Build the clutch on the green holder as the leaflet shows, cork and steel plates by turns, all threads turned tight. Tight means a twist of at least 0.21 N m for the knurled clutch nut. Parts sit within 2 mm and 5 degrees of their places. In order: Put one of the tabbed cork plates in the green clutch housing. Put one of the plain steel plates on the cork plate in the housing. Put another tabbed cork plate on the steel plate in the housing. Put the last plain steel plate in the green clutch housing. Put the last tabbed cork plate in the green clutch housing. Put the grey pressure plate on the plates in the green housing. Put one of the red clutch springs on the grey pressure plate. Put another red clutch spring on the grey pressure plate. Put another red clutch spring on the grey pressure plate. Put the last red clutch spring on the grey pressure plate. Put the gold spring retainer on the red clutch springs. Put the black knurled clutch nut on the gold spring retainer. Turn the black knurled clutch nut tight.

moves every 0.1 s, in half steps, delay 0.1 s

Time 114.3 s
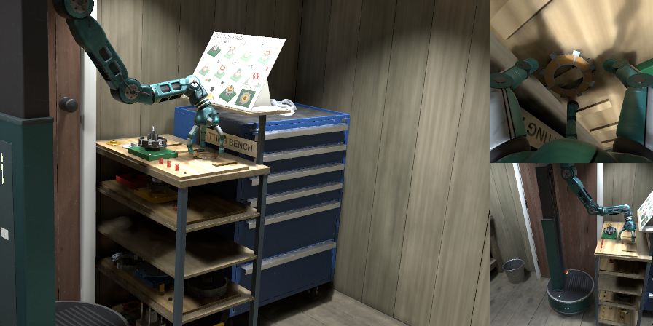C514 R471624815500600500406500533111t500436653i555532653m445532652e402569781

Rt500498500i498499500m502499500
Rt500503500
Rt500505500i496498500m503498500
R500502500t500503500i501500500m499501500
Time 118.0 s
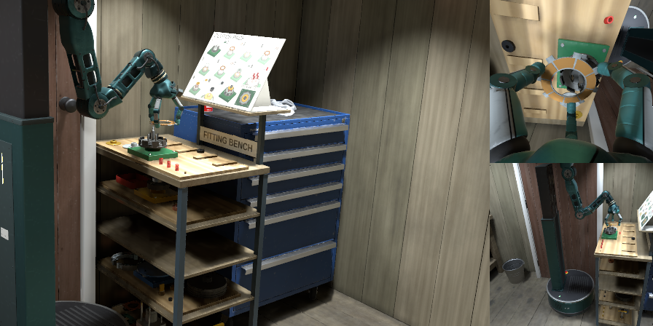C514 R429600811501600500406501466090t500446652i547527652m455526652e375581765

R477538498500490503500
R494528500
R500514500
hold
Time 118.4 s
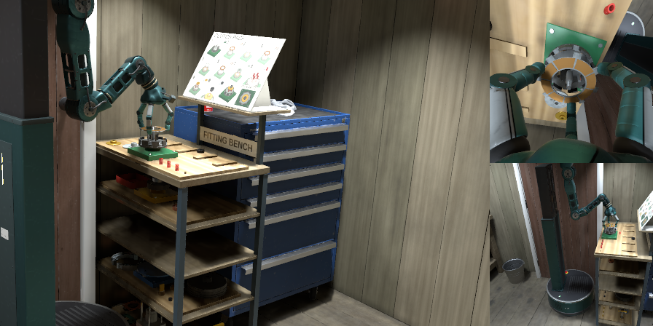C514 R422607810500600500410500456090t500446652i547527652m455526652e369582759

hold
R500500500
hold
R500502500
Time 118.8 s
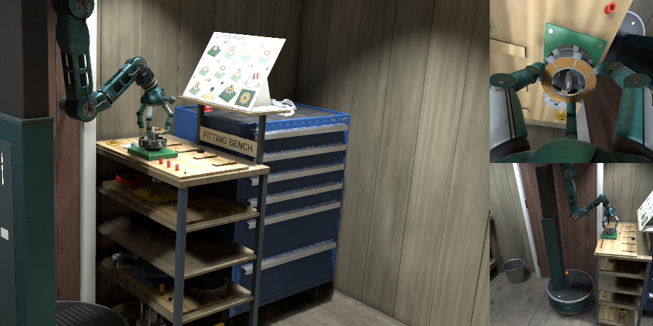C514 R422607810500600500410500456090t500446652i547527652m455526652e369582759

R500512500
R498522501
R497524500m527486494
R499522498m527486494
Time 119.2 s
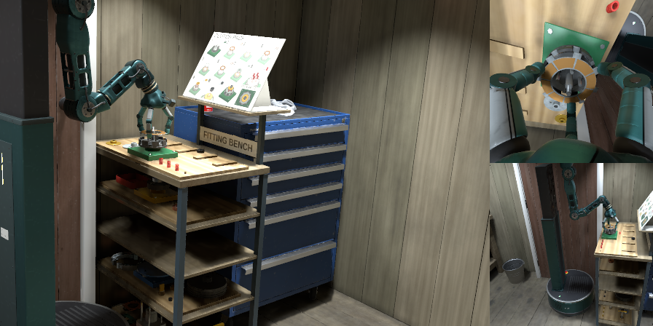C514 R422610810500600500410500456090t500446652i547527652m455526652e368583758

R500514500m527486494
R500506500m527486494
Rm527486494
R500500500m527486494
Rm527486494
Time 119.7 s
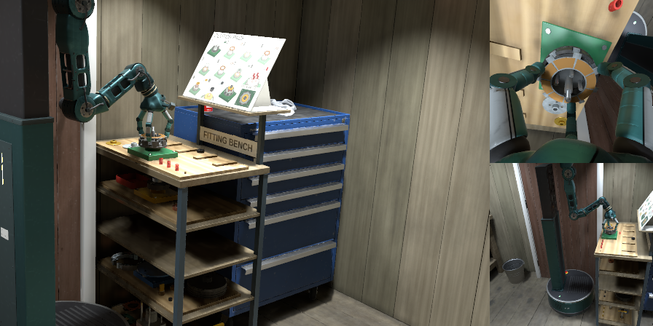C514 R422613810500600500410500456090t500446652i547527652m455526652e367583757

Rm527486494
Rt500514499i479488497m521490497
Rt500505500i493496500m507496500
R500498500t500499500i501500500m499500500
Rt500499500
Rt500498500i501501500m499501500
Rt500498500i502501500m499501500
Rt500495500i505503500m494503500
Rm494504500
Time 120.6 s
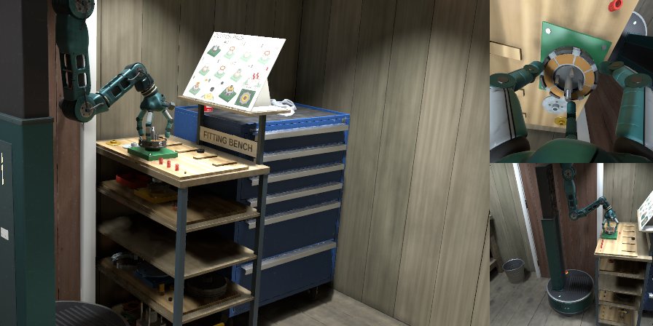C514 R422613810500600500410500456096t500442653i549529653m452527653e367583757

hold
hold
hold
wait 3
R494486508t500508500i495497500m505497500
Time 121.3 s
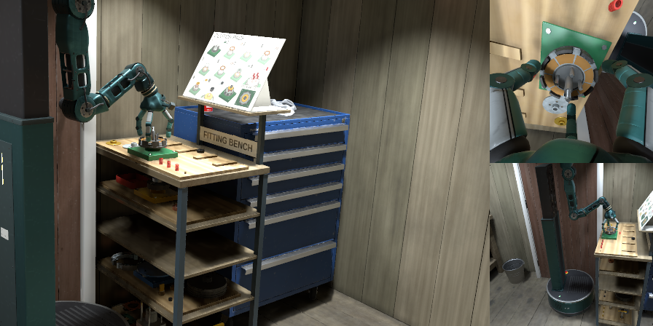C514 R422613810500600500410500456106t500438653i553531653m447531653e367583757

R486472520t500514500i490494500m509495500
R472478541i490494500m510494500
R458492558i490494500m510494500
R447504573500502500500t500504500i490494500m510494500
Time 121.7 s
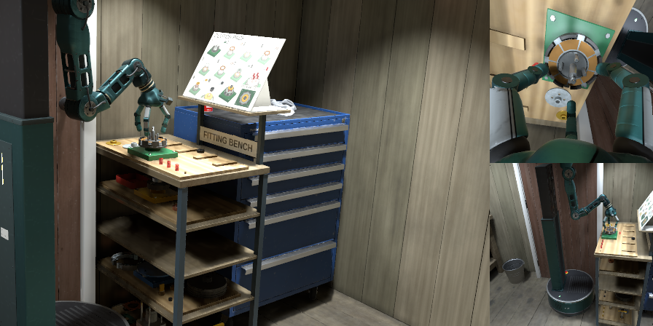C514 R418609816500600500410500456084t500451653i544525653m456526653e369582759

R443514578500504500500t500508500i490494500m510494500
R445530574t500512500i490494500m511494500
R450544567501502502500t500512500i489494500m511494500
R459548554501502502500t500512500i491495500m509495500
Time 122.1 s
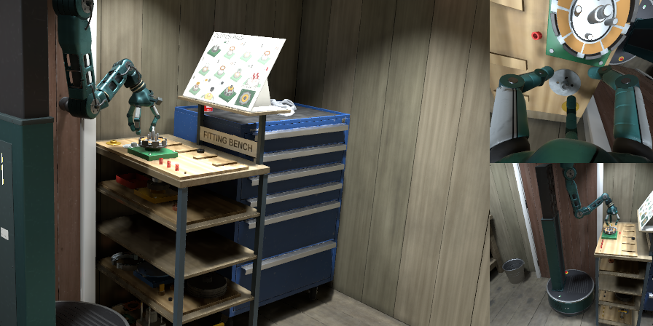C514 R407613831501600499409500458058t500462653i532519653m468519653e369582766

R467542544t500505499i493496498m507496498
R476534534t500502500i498499500m502499500
R484524524t500502499i498499499m503499499
R491512514t500510497i490494496m510494496
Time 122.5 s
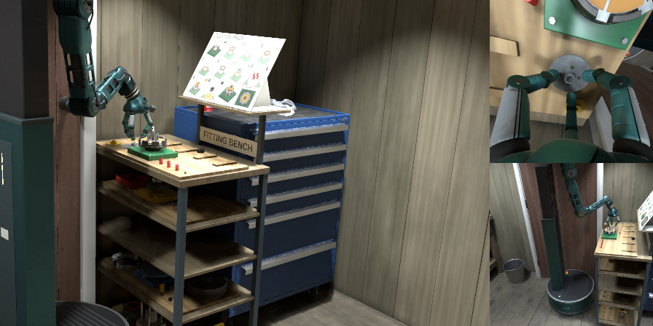C514 R400622840500600500409500459042t500469652i525514652m475514652e368581771

R495506504t500501500i499500500m500500501
Rt500502500i497498500m503498500
R502500499500502500500t500497502i505503503m495503502
R500500500
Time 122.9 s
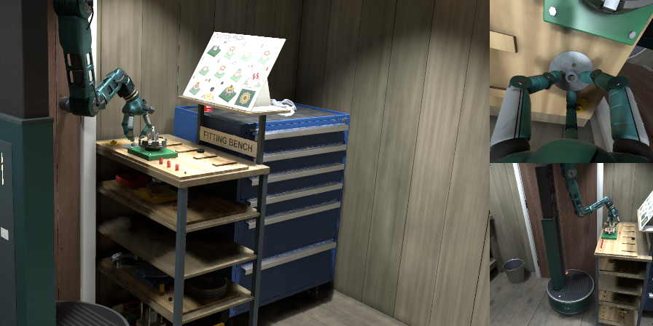C514 R399623841500600500409500459033t500473651i521512651m479512652e368581771

Ri503502501
R500502500t500502500i498499500m502499500
R500514500t500505500i495497500m504498500
R502526499t500505500
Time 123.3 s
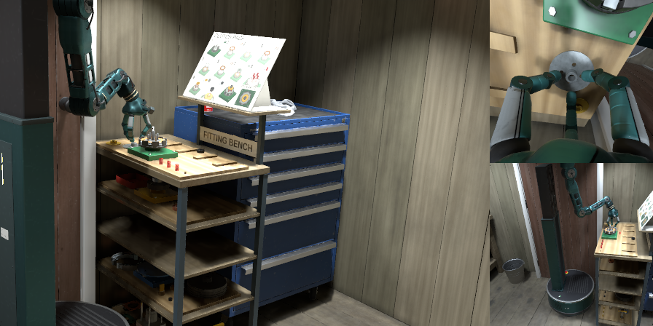C514 R399623841500600500409500459036t500473652i523513653m477513652e368581772

R502526499t500505500i495497500m504498500
R500518500t500505500i495497500m504498500
Rt500505500i495497500
R500502500t500505500i495497500m504498500
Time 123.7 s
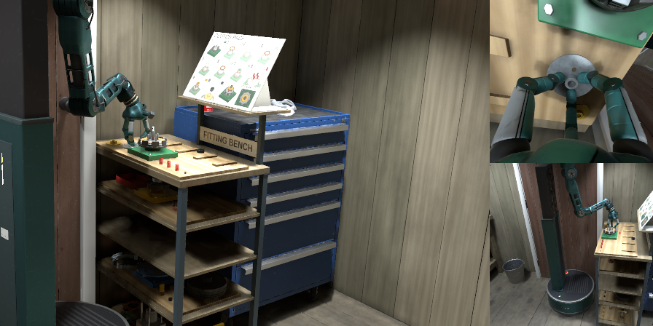C514 R399628841500600500409500460024t500480652i517510653m482511652e368581771

Rt500505500i499500499m504498500
Rt500500499i500500499m504498500
Rt500508496i489493494m509495495
Rt500514493i480488489m516491490
R500500500t500516492i479488488m517490489
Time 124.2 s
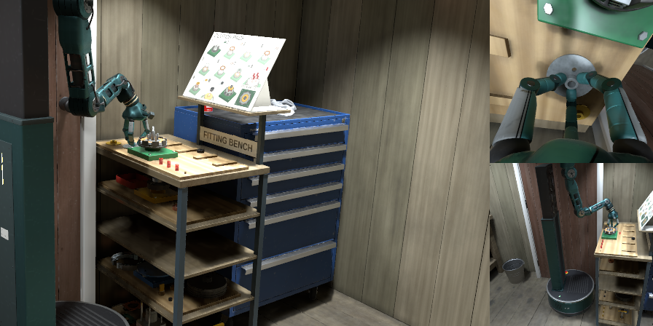C514 R399628841500600500409500459019t500482652i516509652m484509653e368581771

hold
R502496499i481489489
R506472492
R514446483
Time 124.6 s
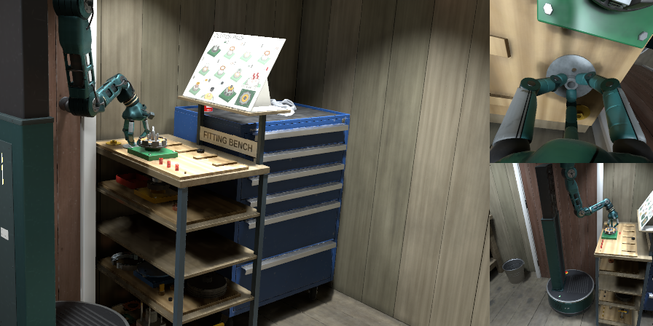C514 R400628841500600500409500459017t500483652i514508652m485509652e368581770

R523424469
R533412456t500516492i480488488m518490489
R541410446t500518491i477486486m521488487
R545414442t500520490i475485484m523487485
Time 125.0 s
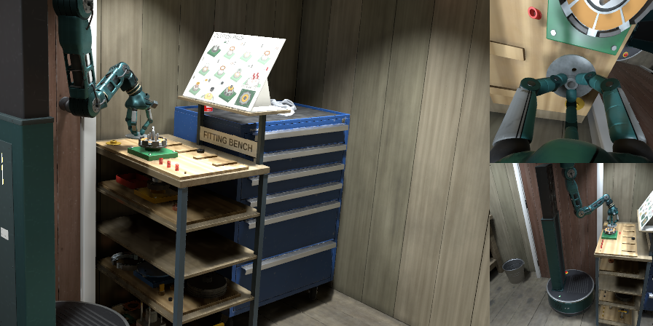C514 R404614835500600500409500460017t500484652i514508652m485509652e369581769

R548424437t500520489i474484482m524486484
R553436433500498500500
R553462433
R548484437
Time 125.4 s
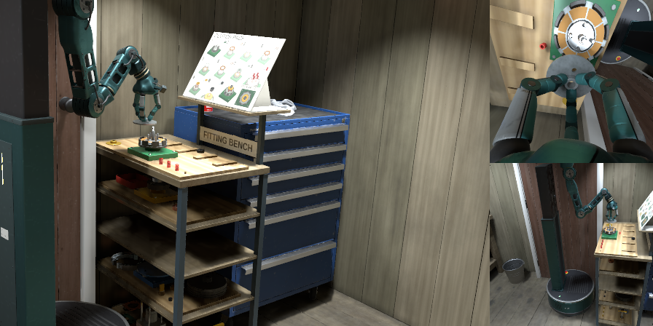C514 R414598822500600501409500459016t500484652i514508652m485509651e373581769

R536502453
R523508469
R511510485
R505508493
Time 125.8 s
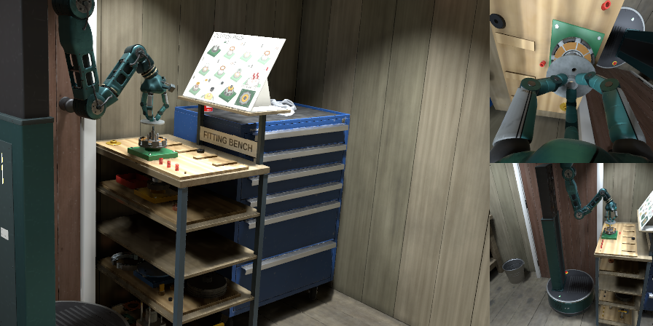C514 R422597812500600501409500459016t500484652i514508652m485509651e374581765

hold
hold
hold
R500510500
R502522499498498501500
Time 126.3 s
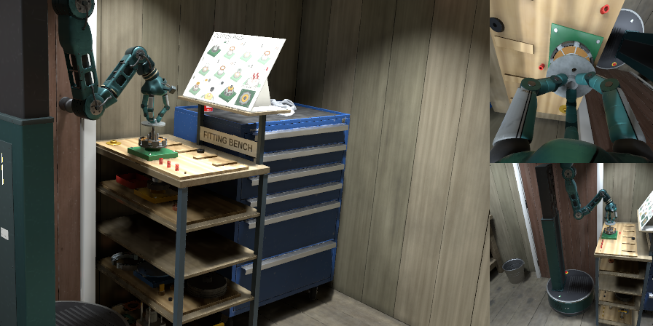C514 R422598811500600500409500459016t500484652i514508652m485509651e373582764

R500532497
R500534500
R500534500
R500532500
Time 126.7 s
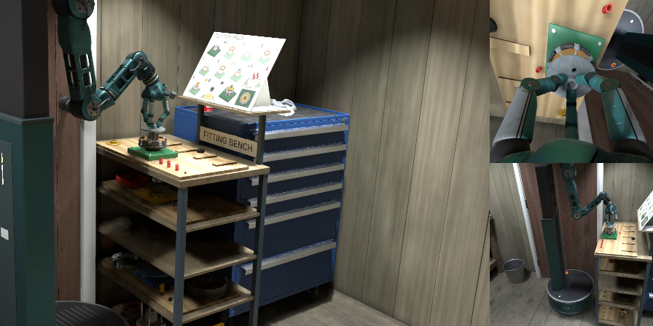C514 R422604811499600500409499458016t500484652i514508652m485509651e371582761

R500522500
R500512500
hold
hold
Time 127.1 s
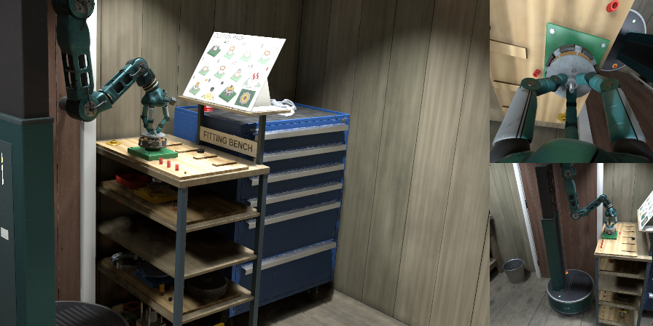C514 R423608811500600500409500458016t500484652i514508652m485509651e369582759

Rt500517491i478486486m521489487
Rt500509497i485490492m515492493
Rt500484505i511506504m489507505
Rt500454506i541524505m465521506
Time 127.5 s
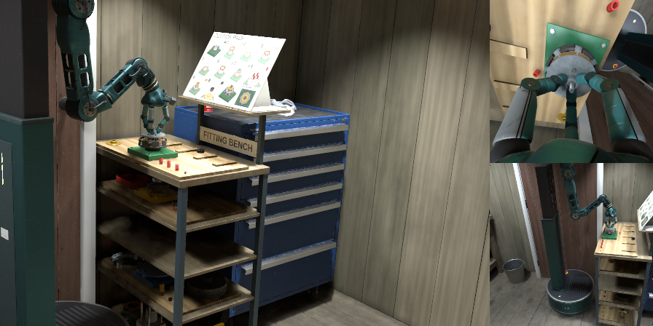C514 R422608811500600500409500458017t500484652i515508653m484509652e369582759

Rt500441503i550529502m454527503
Rt500454497m446531499
Rt500474494i526515493
Rt500488496i514508495m482510495
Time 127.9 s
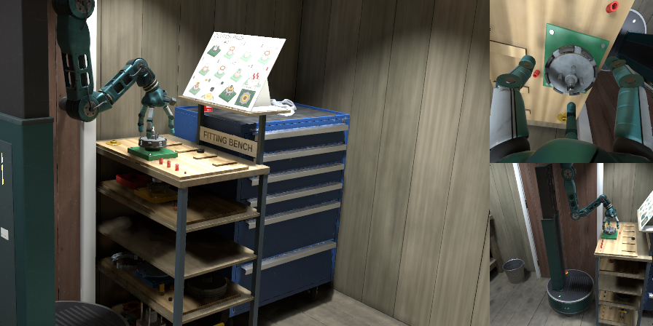C514 R423608811499600500409500458119t500428656i559534657m445532658e369582759

Rt500495498
hold
Rt500498500
Rt500499500
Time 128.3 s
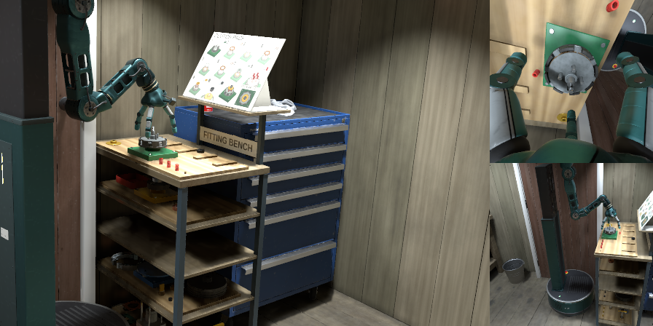C514 R422609811500600500409500458148t500417653i572542652m428542653e369582759

hold
R500492500e499490498
R500476500e499476498
R500458500e500462500
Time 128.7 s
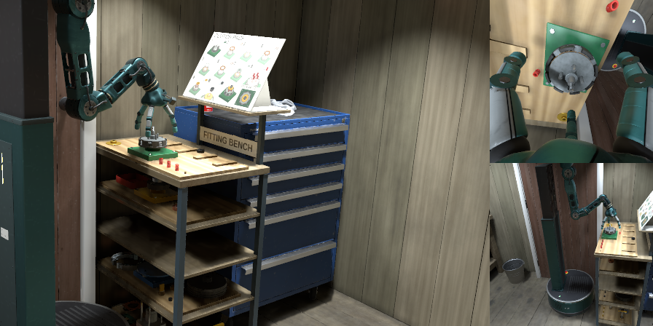C514 R423607811500600500409500458148t500416653i573542652m428542653e369582759

R500446500e503456503
R500446500e501454502
R500450500e500454500
R500454500e500454500
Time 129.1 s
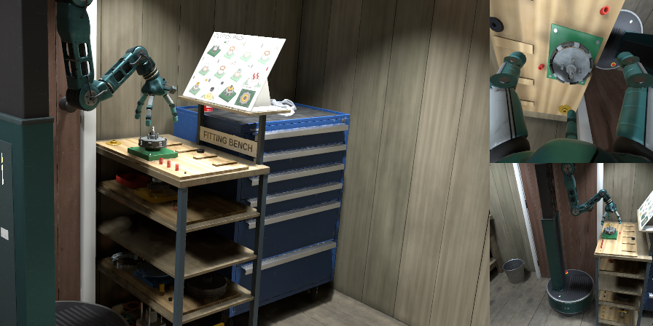C514 R423597811500600500409500458148t500416653i573542652m428542653e370573760

R500458500e499456498
R500468500e495458494
R500484500e495472494
hold
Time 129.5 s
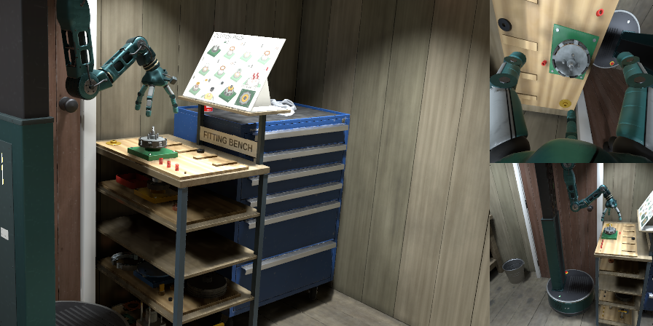C514 R423589811500600500409500458148t500416653i573542652m428542653e370564760

hold
hold
hold
R505510488500502500500t500502500i498499500m501499500
R509522474500506500500t500508500i493496500m506496500
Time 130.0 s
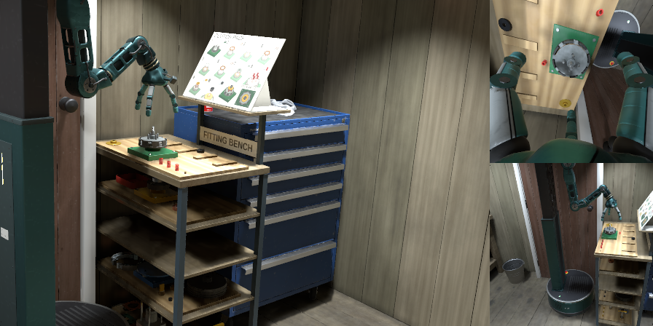C514 R423589811500600500409500458148t500416653i573542652m428542653e369563759

R514530464502510499500t500512500i489494500m510494500
R516532460502510499500t500510500i490494500m509495500
R517538456500510500500t500508499i490494500m509495499
R519542455499512498500t500505499i490494500m509495499
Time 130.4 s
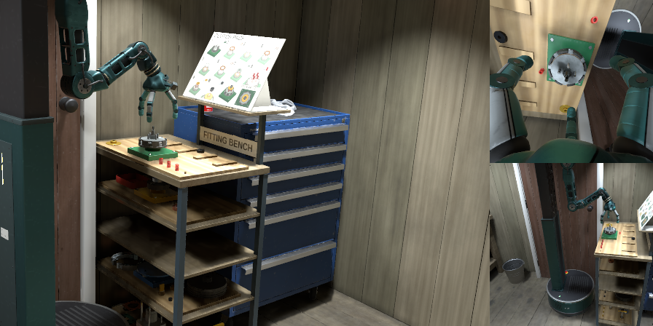C514 R425594805500600501407500463127t500428653i562536653m437536653e366563755

R520542453499512498500t500505500i490494500m509495500
R519542452499512498500t500506500i490494500m510494500
R519542455500512500500t500508500i490494500m511494500
R517544456502512499500t500508500i490494500m510494500
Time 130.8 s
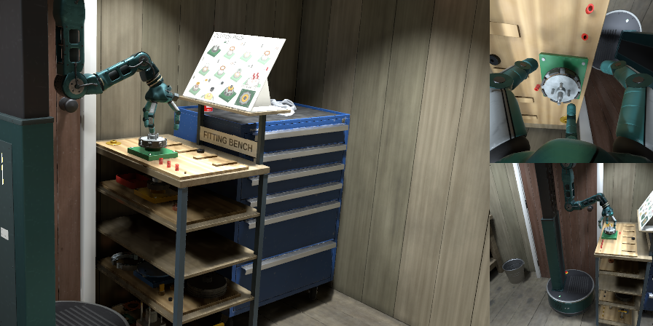C514 R429603795500600500404500471105t500435652i550529652m448530653e362563751

R517546459502512499500t500508500i490494497m510494499
R516548460499510498500t500508500i490494492m510494494
R514546467499508498500t500509500i490494489m510494490
R512542474499506498500t500509500i489494487m510494486
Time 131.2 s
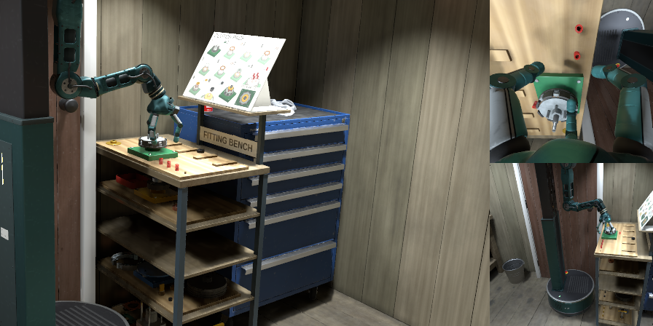C514 R433613786500600501402500479078t500445652i537521649m461522651e358563750

R509538479499506498500t500512494i490494491m510494489
R507536483t500512490i491495495m510494494
R504530489500502500500t500511487m508495498
R502524493500502500500t500512490i496497500m505497500
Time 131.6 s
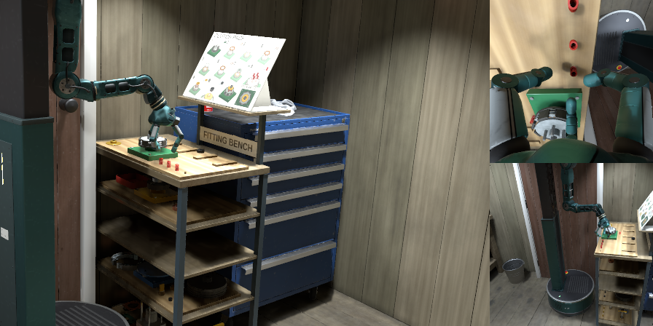C514 R435621781500600500401500483048t500460647i524514637m475515637e357563750

R502516496t500510494m503498500
R502512499t500508497
R502506499t500505499
R500504500t500496502i499499499
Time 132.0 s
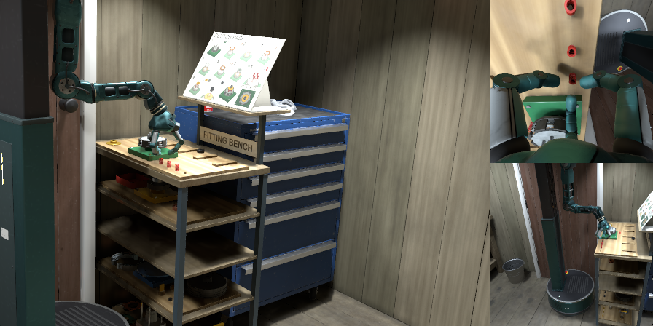C514 R435625780500600500401500484032t500473637i520512637m480512637e357563750

Rt500502500i499500500
hold
hold
R499510498t500505500i496498500m504498500
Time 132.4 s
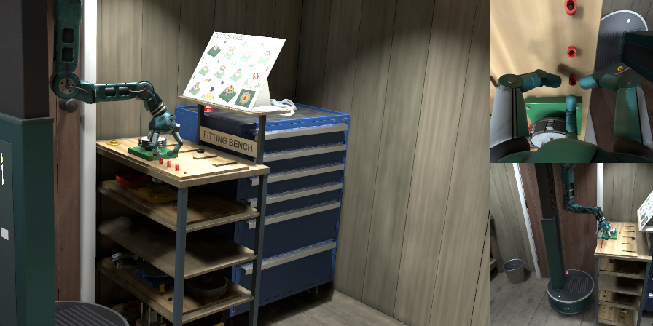C514 R435626780500600500401500484030t500475637i519511636m480511636e358563750

R496518498501502502500t500505500
R496518498i496497500m504497500
R500512500t500504500i496497500m504497500
Rt500504500i496498500m504497500
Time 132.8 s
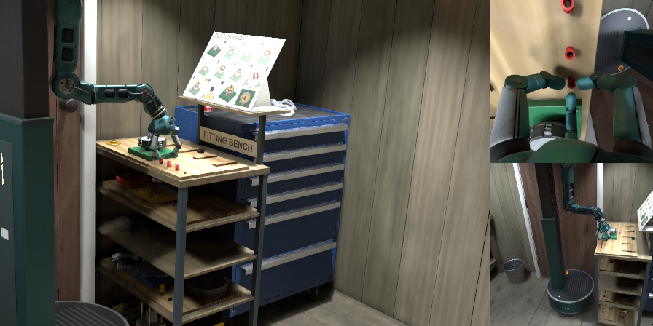C514 R434628780500600501401500485021t500481636i516509636m484509637e357563750

Rt500504500i496497500m504497500
R500500500t500504500i496497500m504497500
Rt500504500i496497500m504497500
Rt500505500i495497500m505497500
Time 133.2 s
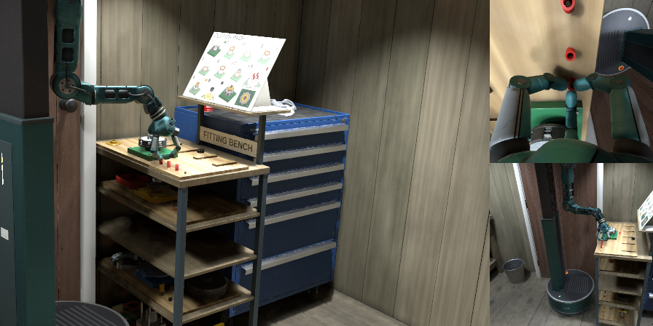C514 R435629780500600501401500485010t500485637i511506637m489507637e358563750

Rt500505500i500500499m500500499
Rt500500499i498499498m502499498
Rt500502497i495497496m505497496
Rt500503496i493496495m507496495
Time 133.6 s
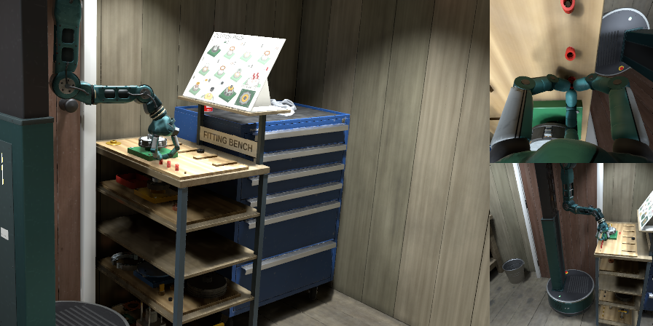C514 R435629780500600501401500485007t500489637i511506637m489506637e358563750

Rt500504497i492496495m508496495
R500496500i492495495m508495495
R497472505t500505497i491495494m509495494
R495444515
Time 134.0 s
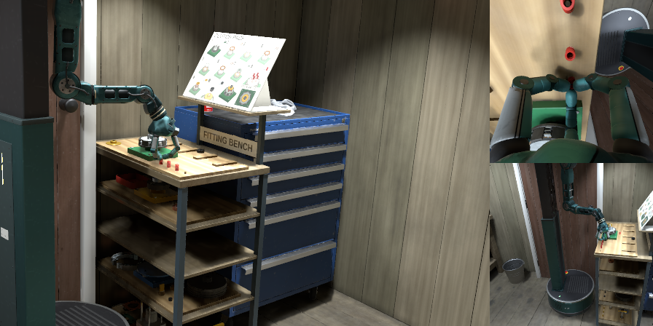C514 R434629780500600500401500485007t500488636i511506637m489506637e358563750

R485426537500498500500
R473424558500496500500
R468424570
R466426574500496500500
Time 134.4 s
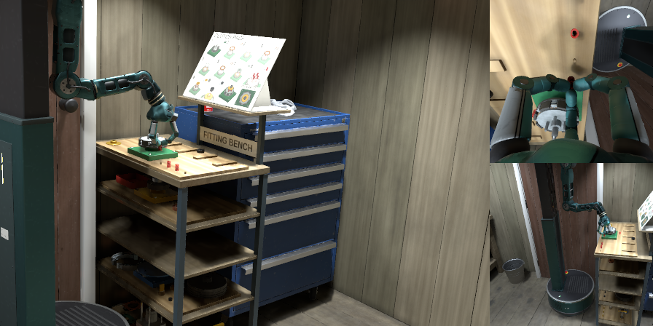C514 R431615787500600501401500483007t500488636i511506637m489506637e358563749

R466428577
R468434576500496503500
R471450573500496503500
R471472567
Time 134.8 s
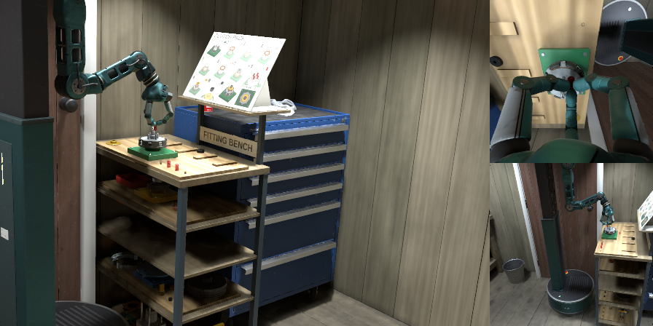C514 R424601802501600500402501481007t500488636i511506637m489506637e364563753

R473498555500498500500
R482516540500498500500
R491528521501498502500
R497534508
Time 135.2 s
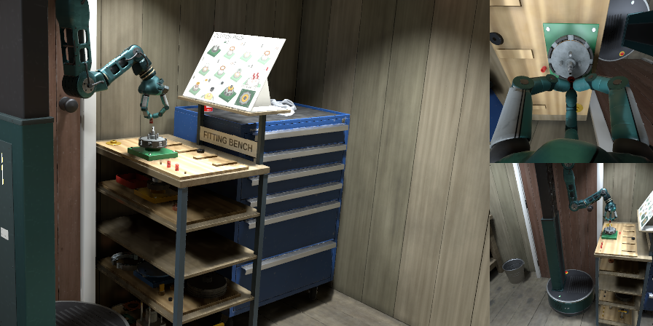C514 R419599814501600500402501479007t500488636i511506637m489506637e367563758

R498526501
R500512500
hold
R500502500
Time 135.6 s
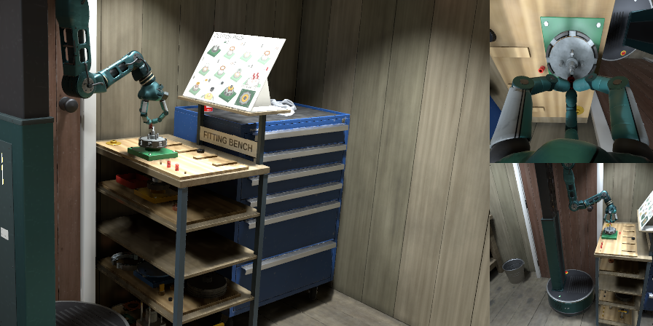C514 R419604815500600500402500479007t500488636i511506637m489506637e367563757

hold
hold
hold
R500514500
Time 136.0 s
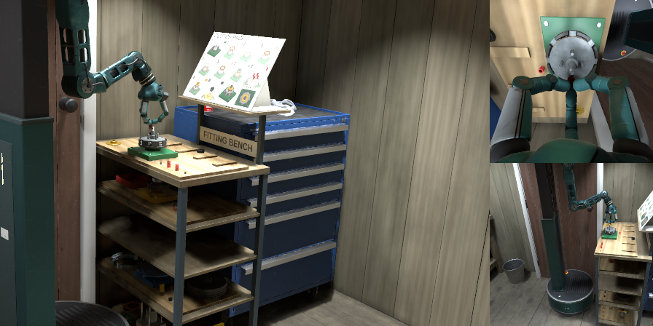C514 R419604815500600501402500479007t500488636i511506637m489506637e367563757

R499530498
R497536500
R498532501
R500522500
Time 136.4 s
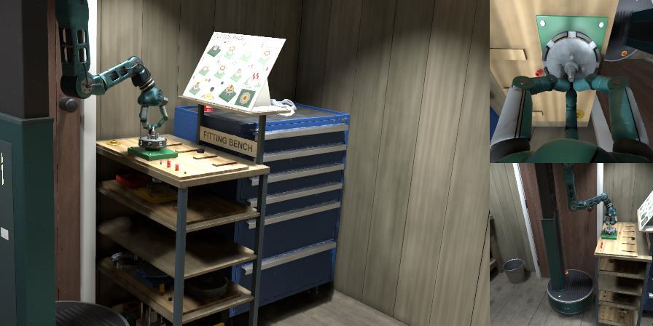C514 R419609815500600500402500479007t500488636i511506637m489506637e366563756

R500512500499500498500
hold
R500502500
R500500500
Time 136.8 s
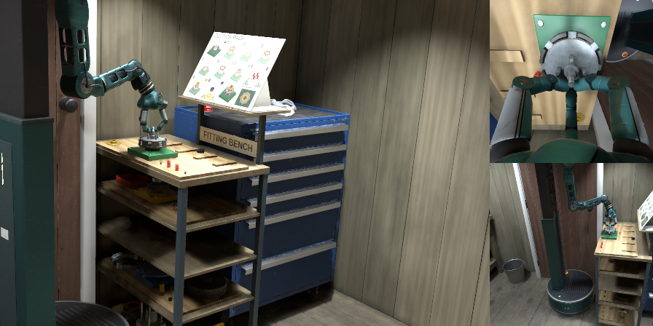C514 R419612815500600500402500479007t500488636i511506637m489506637e366563756

hold
Rt500504497i493497495m507497495
Rt500501499i498499498m502499498
R500498500t500499500i501500500m499500500
Rt500498500i501501500m499501500
Rt500497500i502501500m498501500
Rt500494500i505503500m495503500
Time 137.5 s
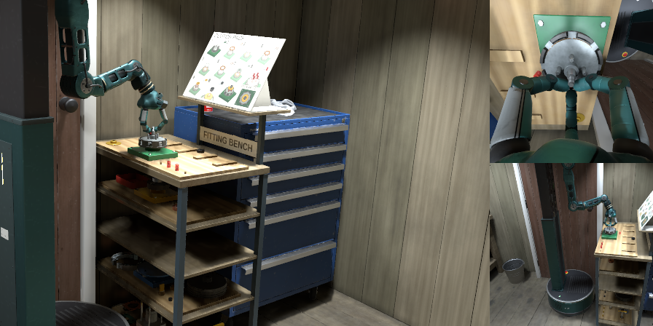C514 R419612815500600500402500479008t500487636i511506637m489506637e366563756

hold
hold
hold
Rm500500499
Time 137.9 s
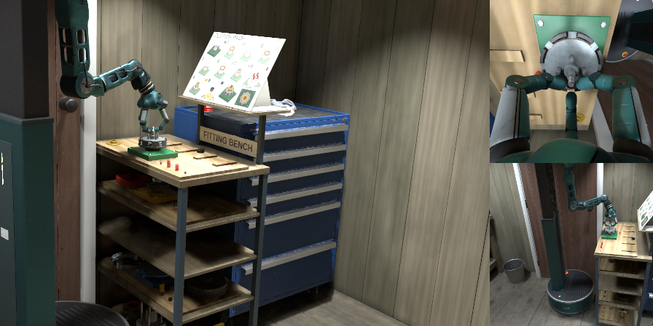C514 R419612815500600500402500479020t500482636i516509637m484509637e366563756

Ri500500499
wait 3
R502476499t500496500i504502500m496503500
R503454495
R508452485500502500500
R516466470500504500500
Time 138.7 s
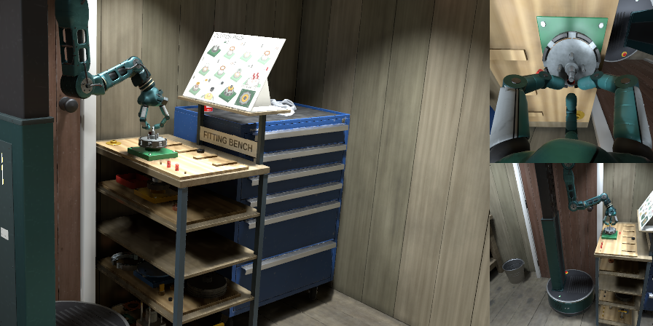C514 R419607815501600500402500479025t500478636i518510636m482510636e366563756

R529482448500506500500
R538496430500510500500
R544516419498512501500
R547534417500510500500
